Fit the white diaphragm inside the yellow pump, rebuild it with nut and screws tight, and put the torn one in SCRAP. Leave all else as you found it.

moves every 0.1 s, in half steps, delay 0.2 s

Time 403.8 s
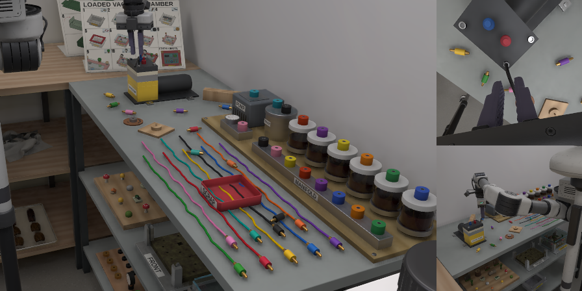C525 R438632702508600500599492487015e346579683

R494498503507530479500
R493498505508530480500e460548490
R491498504508530480500
R491498504508528480500
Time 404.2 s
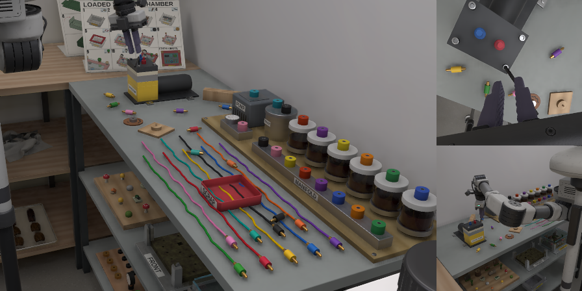C525 R436631703523597501591479465015e337586681

R493496505512528481500
R494498503512528481500
R494500503513528480500
R493502505515526481500
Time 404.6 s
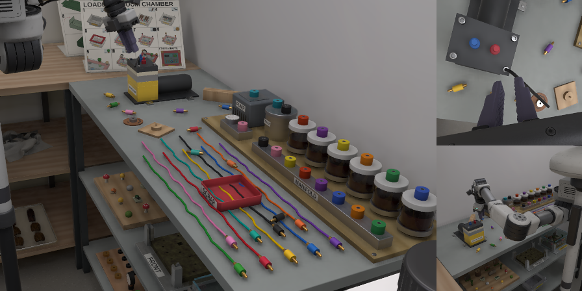C525 R434631704538593501577469444015e329596678

R494504503516526481500
R495506504517526480500
R498508504517526480500
R499508502517524480500
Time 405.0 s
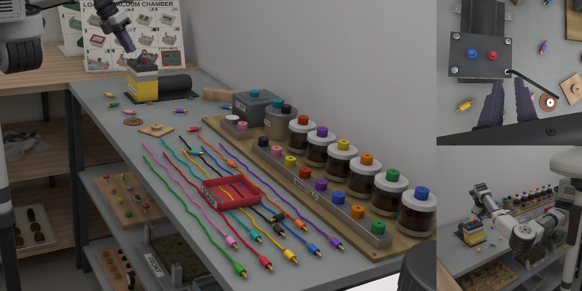C525 R433631705551586502559466426015e322606675

R502510501519524481500
R504510500521524482500
R504512500521522482500
R503512499521520482500
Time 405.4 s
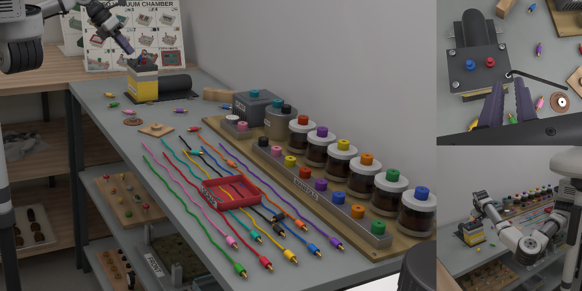C525 R433632705564577502538470413015e318618670

R503510499522520480500
R503508499524520481500
R504508500525520482500
R504510500525518482500
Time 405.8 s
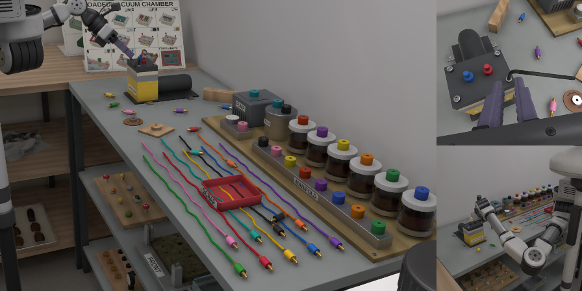C525 R434635705575566503520481404015e316630665

R504510500526516480500
R504510500525516482500
R507510499518512487500
R509510500511506492500
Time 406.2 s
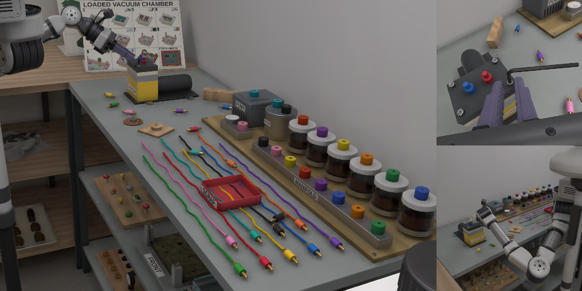C525 R435637705584553504505499400015e317643659

R506506501505504496500
hold
R500500500500500500500
hold
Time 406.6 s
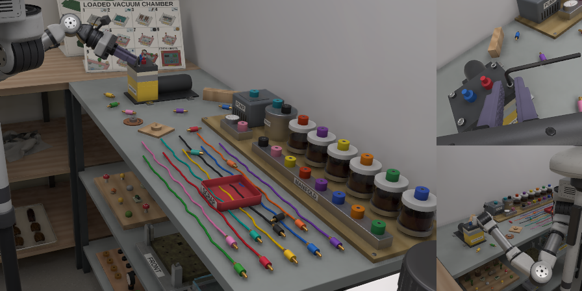C525 R436638705588547503498508400015e319649656

hold
R504502500
R509504500
R511506501
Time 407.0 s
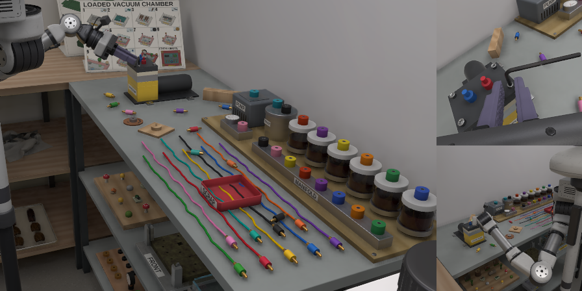C525 R436638705588547503499509400015e319649656

R509504500
R505502498
R503500499
hold
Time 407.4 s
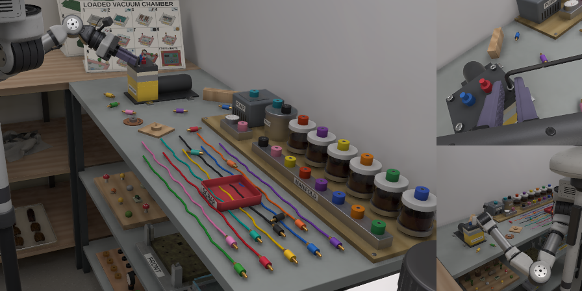C525 R438639706588547503499508400015e320649657

R500500500500500500484
hold
hold
hold
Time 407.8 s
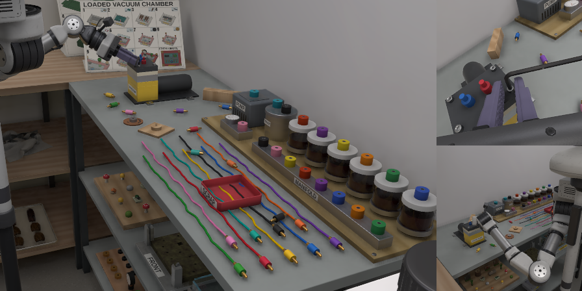C525 R438639705588547503499509400015e320649657

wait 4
R500498500
R501496498
R501492498
R501486498
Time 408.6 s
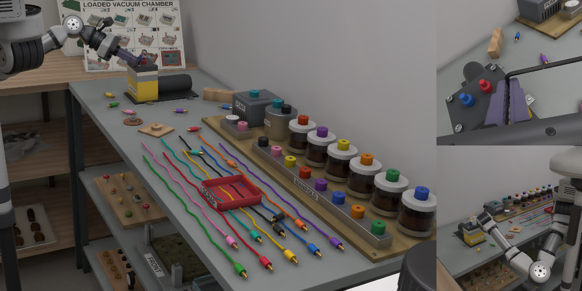C525 R438639706588547503499508400004e320649657

R501474498503500499500
R501470498503500504500
R506474488503500508500
R514482469505502512500
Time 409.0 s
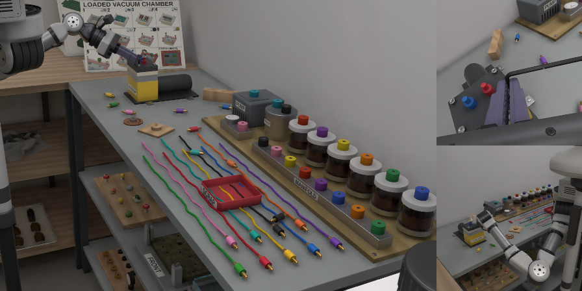C525 R438636705588547503499509400004e319647658

R528492442509502518500
R539500421510502523500
R545504409509504525500
R547504405509504525500
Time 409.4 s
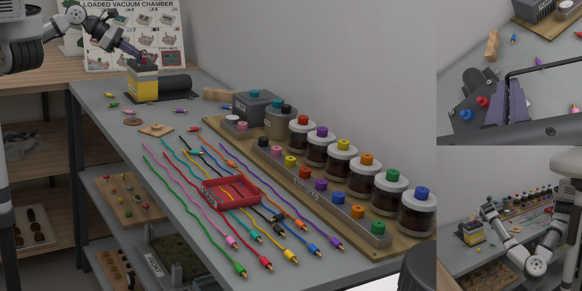C525 R442633698583555504497513401004e319639663

R546504407511504526500e555428563
R546504407510506528500
R546504407509506527500
R544502406509506527500
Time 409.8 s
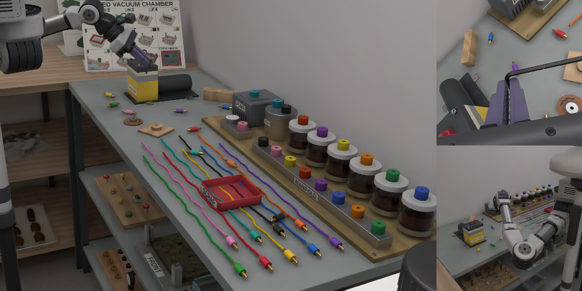C525 R452634678571570508491520402004e326624675

R545502404509506527500
R545504404509506527500
R544504406508506529500
R544502406508506529500
